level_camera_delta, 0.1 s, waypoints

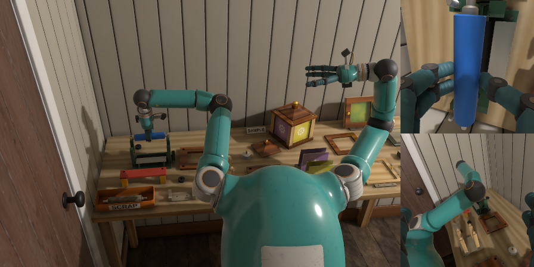R 359 584 1136, -96 19 21, 24 16 96, 126, tips 0 -75 146, 12 74 147, -12 74 147. L -245 927 1294, -2 96 29, 9 29 -95, 23, tips 0 20 144, 12 -21 146, -12 -21 146. Base. Camera 1878, -2 58 81, 100 3 0

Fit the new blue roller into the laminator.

R500500500 L495511500500500500486t500470485i500527488m500526488 B500500500
